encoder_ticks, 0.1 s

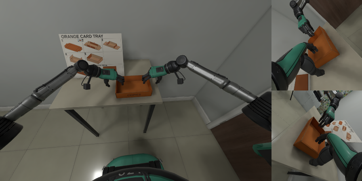R joints 60 51 -59 87 105 -55 -74, 561 -157 66, 27 16 -95, 5 98 18, 73, tips 15 1 124, 24 90 126, 7 89 125, -10 41 70, -21 39 59. L joints 58 38 -54 86 91 -57 -63, 563 72 64, 26 -16 -95, -3 99 -17, 76, tips 15 1 124, 24 -90 125, 6 -90 125, -10 -40 67, -22 -39 60. Torso joints 242. Camera 137 -9 490, 64 -8 -76, -10 -99 1
2736,2626,1377,3036,3246,1422,1209,73,15,1,124,24,90,126,7,89,125,-10,41,70,-21,39,59,2707,2483,1429,3030,3084,1396,1327,76,15,1,124,24,-90,125,6,-90,125,-10,-40,67,-22,-39,60,242

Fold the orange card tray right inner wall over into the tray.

2761,2646,1392,3049,3271,1364,1240,74,15,2,125,24,90,126,7,90,125,-10,41,69,-21,39,60,2740,2508,1432,3049,3125,1347,1358,73,15,-2,125,24,-91,125,6,-91,125,-10,-40,66,-22,-39,60,243
